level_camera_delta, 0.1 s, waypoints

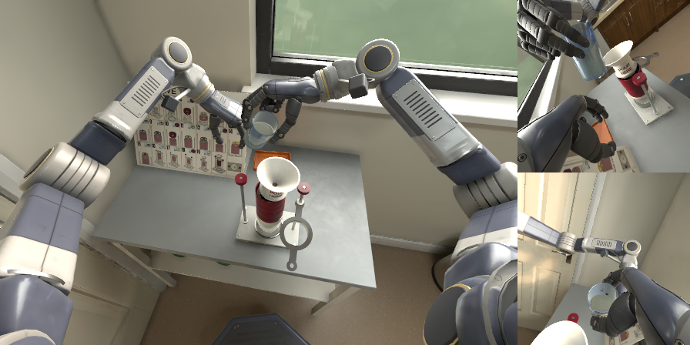R 4 324 370, -49 84 -25, -86 -41 32, 47, tips 15 14 124, 24 76 125, 6 77 126, -10 43 56, -22 42 51. L -76 440 455, 0 100 0, -99 0 17, 44, tips 15 -18 124, 24 -77 125, 6 -76 125, -10 -40 66, -21 -39 59. Base. Head -5 52. Camera 683, 0 79 62, 100 0 0

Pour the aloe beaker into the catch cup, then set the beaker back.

R504512494528500514485t501527495i499492499m500483495r500500500l500500500 L500499500500500500501t499500500i500499500m500500500r500500500l500499499 B500500499 E502500
